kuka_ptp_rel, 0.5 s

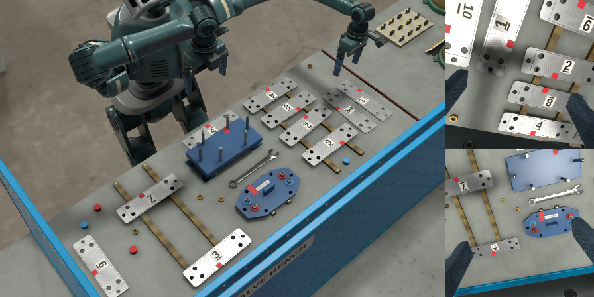R joints 141 22 -99 93 -43 98 -109, 349 -50 1277, 0 0 -100, 0 100 0, 110. L joints 68 83 -62 83 97 -94 6, 412 524 1020, 5 -18 -98, 10 -98 19, 110. Torso joints 428. Base. Camera 1197 -698 2364, -47 39 -80, 64 77 0

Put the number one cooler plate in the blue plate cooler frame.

R: PTP_REL {A1 0.01, A2 -0.06, A3 0.32, A4 -0.32, A5 0.02, A6 0.40, A7 0.05}
L: PTP_REL {A1 16.48, A2 -7.41, A3 -19.37, A4 -5.62, A5 -5.26, A6 0.54, A7 -4.57}
SET_torso({t1 -2.1})
